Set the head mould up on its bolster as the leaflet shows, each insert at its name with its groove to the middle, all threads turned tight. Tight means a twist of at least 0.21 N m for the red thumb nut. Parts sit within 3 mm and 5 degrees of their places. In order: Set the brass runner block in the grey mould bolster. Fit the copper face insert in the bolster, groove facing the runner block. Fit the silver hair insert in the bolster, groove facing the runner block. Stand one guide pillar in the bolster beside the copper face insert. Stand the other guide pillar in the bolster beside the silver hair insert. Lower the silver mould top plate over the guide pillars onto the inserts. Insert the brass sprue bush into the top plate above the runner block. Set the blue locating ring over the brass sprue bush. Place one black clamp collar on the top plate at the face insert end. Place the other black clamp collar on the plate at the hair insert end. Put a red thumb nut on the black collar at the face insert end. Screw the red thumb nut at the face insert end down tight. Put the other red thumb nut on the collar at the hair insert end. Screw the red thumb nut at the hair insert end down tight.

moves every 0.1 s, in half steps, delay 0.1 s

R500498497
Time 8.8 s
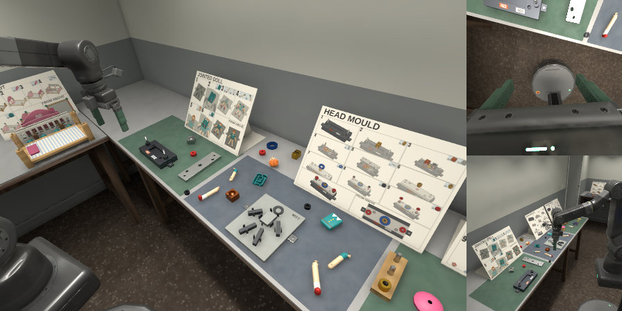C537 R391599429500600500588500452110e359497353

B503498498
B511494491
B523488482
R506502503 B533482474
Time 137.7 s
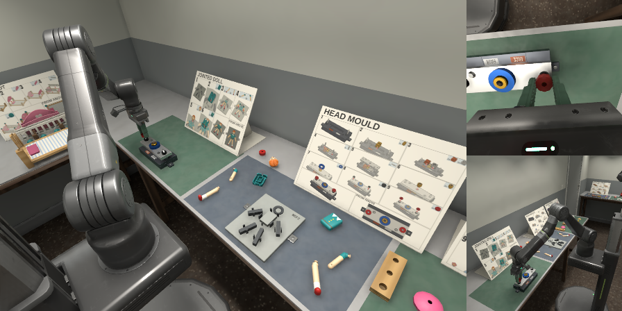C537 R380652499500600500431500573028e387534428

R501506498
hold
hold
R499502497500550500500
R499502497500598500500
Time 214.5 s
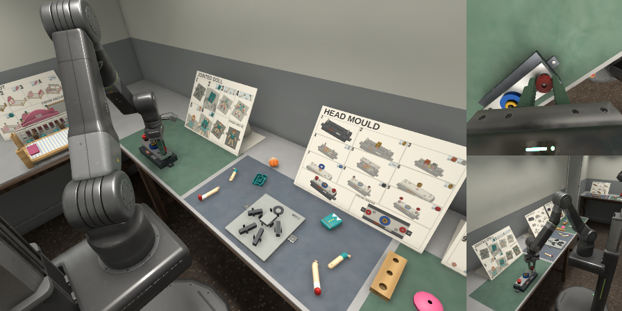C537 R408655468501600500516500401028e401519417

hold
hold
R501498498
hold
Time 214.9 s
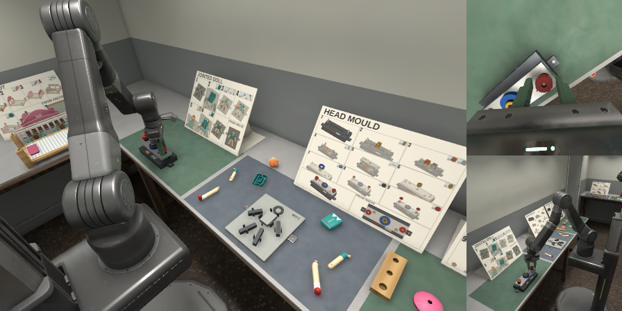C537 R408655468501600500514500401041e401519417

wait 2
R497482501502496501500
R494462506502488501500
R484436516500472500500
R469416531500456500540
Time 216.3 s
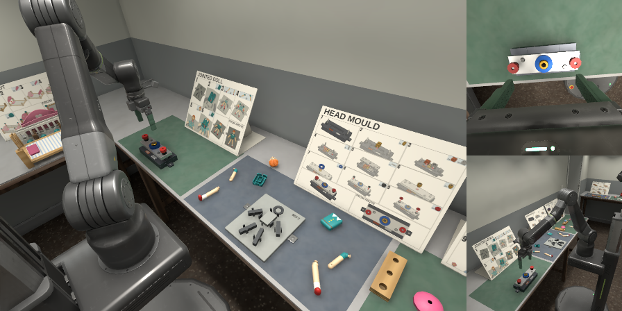C537 R394629483500600500569500428110e398514410

hold
R501498498
hold
hold
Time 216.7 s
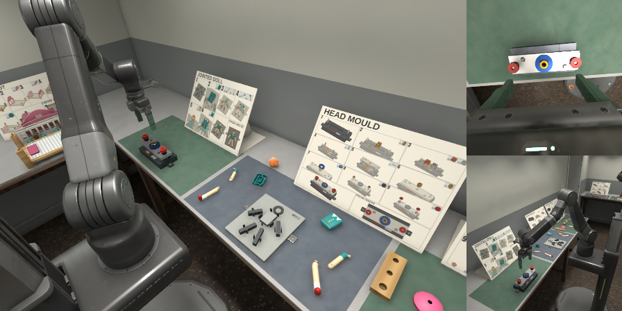C537 R394629483500600500569500428110e398514410

hold
hold
hold
hold
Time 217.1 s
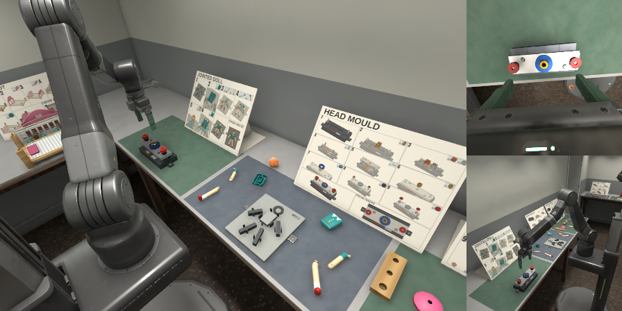C537 R394629483500600500569500428110e398514410

hold
hold
hold
hold
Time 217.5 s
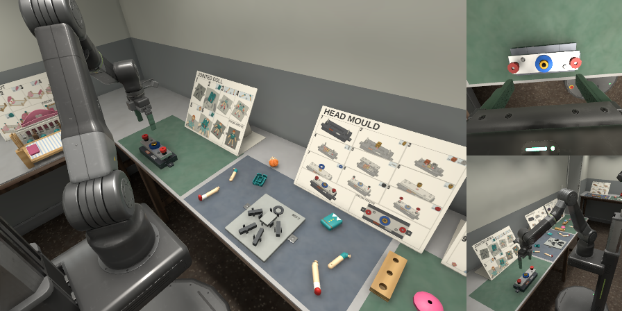C537 R394629483500600500569500428110e398514410

done
